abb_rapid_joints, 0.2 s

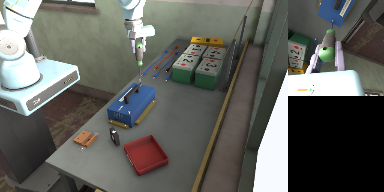R joints 120 -36 136 105 14 59 -142, 489 239 235, 2 -2 -100, -77 -64 0, 29. Torso joints 580. Camera 916 -495 582, -39 73 -56, 89 45 -4
MoveAbsJ [119.8,-36.2,136.4,104.9,13.6,59.3,-142.3], vmax, fine, tool0;
g_MoveTo 29.2;
Set_torso [580.1];

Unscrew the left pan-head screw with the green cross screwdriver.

MoveAbsJ [120.2,-36.4,137.3,105.0,13.7,58.4,-144.2], vmax, fine, tool0;
g_MoveTo 19.7;
Set_torso [579.1];
